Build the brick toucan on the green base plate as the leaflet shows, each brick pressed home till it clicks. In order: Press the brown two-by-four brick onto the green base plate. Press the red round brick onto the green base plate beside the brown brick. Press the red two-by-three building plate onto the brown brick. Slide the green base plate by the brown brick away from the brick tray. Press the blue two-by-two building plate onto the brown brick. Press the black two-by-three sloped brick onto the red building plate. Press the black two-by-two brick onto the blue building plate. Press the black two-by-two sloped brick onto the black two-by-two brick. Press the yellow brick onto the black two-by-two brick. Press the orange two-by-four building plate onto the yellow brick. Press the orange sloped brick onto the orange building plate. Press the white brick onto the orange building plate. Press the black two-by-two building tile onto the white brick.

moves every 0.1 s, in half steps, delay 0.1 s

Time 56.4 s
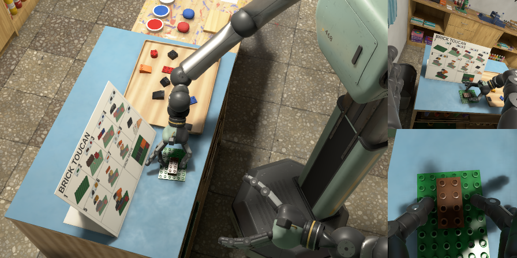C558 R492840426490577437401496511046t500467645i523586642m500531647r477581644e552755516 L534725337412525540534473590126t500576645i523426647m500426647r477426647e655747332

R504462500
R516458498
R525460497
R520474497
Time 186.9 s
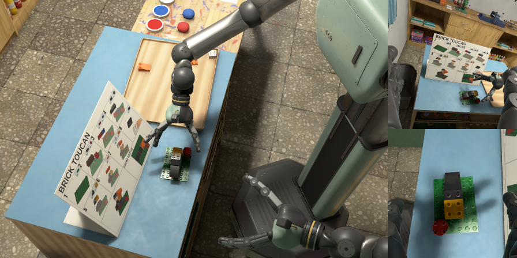C558 R496818433492575434401500512126t500427645i523602629m500572647r477603629e558755527 L534725337412525540534473590126t500576645i523426647m500426647r477426647e655747332

R525508574494496500500t500510499m500490499
R529510591494494500500t500508499m500490499
R533512598t500507499m500490499
R536512600500496500500t500506500m500489500
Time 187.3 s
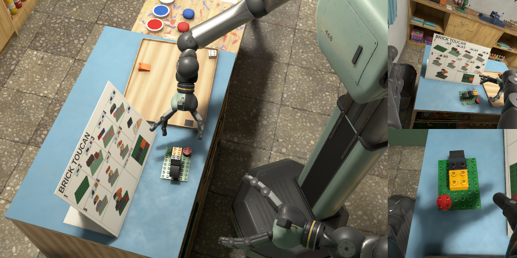C558 R500820448494572431400500510103t500438645i523602629m500559647r477603629e565752538 L534725337412525540534473590126t500576645i523426647m500426647r477426647e655747332

R536510602502494501500t500507500m500489500
R535510599504494500500t500507500m500488496
R534510601507494498500t500508500m500488492
R531512602511494500500t500509500m500489488
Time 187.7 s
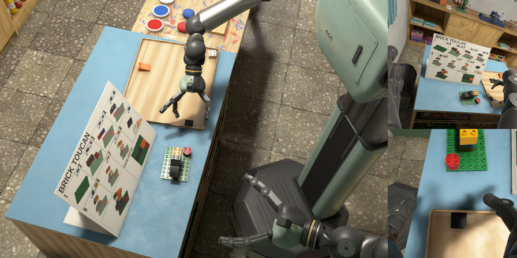C558 R508822469496573432400500506083t500445645i523602629m500545646r477603629e572745552 L534725337412525540534473590126t500576645i523426647m500426647r477426647e655747332

R526512600513494499500t500509498m500490488
R519510602516496498500t500509495m500496493
R509508604520496499500t500509492m500496496
R500508605523494500500t500509489
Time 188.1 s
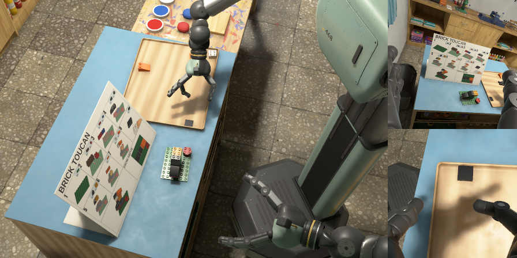C558 R513825491499579439400500502059t500455644i523602629m500532632r477603629e575736562 L534725337412525540534473590126t500576645i523426647m500426647r477426647e655747332

R494510605525494501500t500510488
R492510604528494500500t500509493m500498499
R495508603532496500500t500507500i500497503m500488495r500496503
R493508602534496500500t500497501i500500501m500499500r500500499
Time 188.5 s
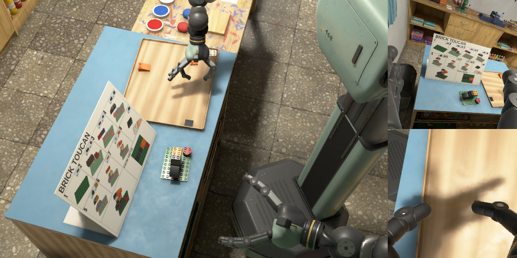C558 R512828514501589455400500498045t500467631i523602629m500530631r477603629e573728567 L534725337412525540534473590126t500576645i523426647m500426647r477426647e655747332

R493510600536494501500t500499498m500502501r500501499
R494508592538494502500t500500497i500501499
R496506588538496502500
R497508574533496502500i500502498
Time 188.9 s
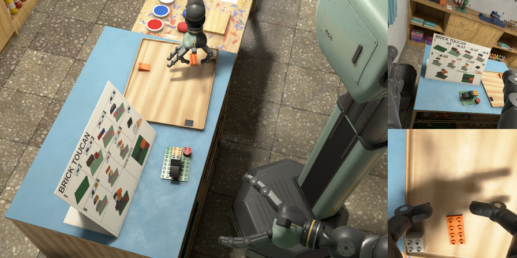C558 R510830537501598479400500494042t500468630i523601631m500528630r477603629e570722570 L534725337412525540534473590126t500576645i523426647m500426647r477426647e655747332

R497510557527498502500
R498514538516498502500
R501514524508498501500
R503510510
